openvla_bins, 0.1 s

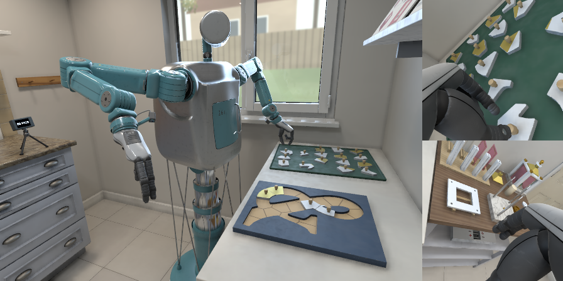R -165 109 605, 4 96 29, 49 23 -84, 96, tips 15 -12 123, 21 106 124, 4 106 125. L 451 16 1487, 5 96 28, -95 -5 32, 9, tips 15 -30 124, 15 -64 125, 6 -43 74. Base. Camera 527, -4 -96 -28

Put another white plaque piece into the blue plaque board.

128 128 128 128 128 128 255 128 128 128 128 128 128 128 128 128 128 128 128 128 128 128 24 128 128 128 128 128 128 128 128 128 128 128 128
